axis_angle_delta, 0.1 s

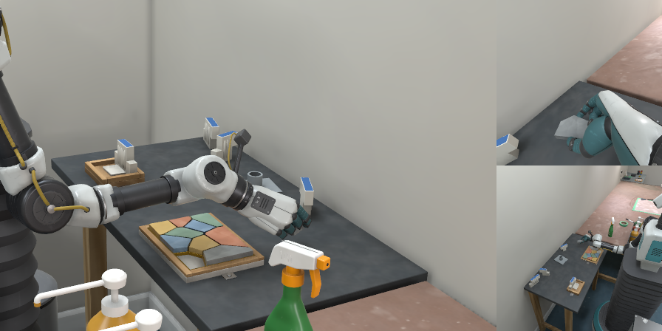R 589 -343 69, 72 26 -64, 34 -94 -1, 24, tips 15 18 125, 15 70 125, 7 45 65, -10 42 58, -22 41 53. Camera -383 -1501 764, 55 75 -36, 82 -58 4

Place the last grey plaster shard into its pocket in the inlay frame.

position: -5.7 0.9 0.2; rotation: 0.11 -0.25 0.96 15.6; gripper: 0.9; thumb: 0.1 0.9 -0.1; index: 0.1 -0.8 -0.1; middle: 0.0 0.0 0.0; ring: 0.0 0.0 0.0; little: 0.0 0.0 0.0
